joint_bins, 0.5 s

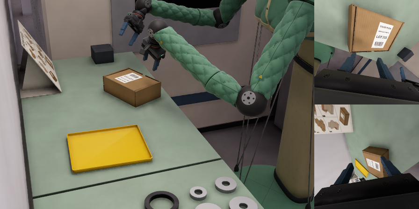R joints 7 40 -7 110 66 -64 69, 742 -346 210, 52 54 -66, -56 -37 -74, 80. L joints 31 20 -48 110 48 -87 90, 662 -71 179, 9 -44 -89, 50 -75 43, 61. Torso joints 885. Base. Camera 928 1638 875, -15 -87 -47, -99 17 1

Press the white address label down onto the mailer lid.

128 128 128 127 129 128 127 186 119 148 139 157 139 119 132 186 128 128 128 128
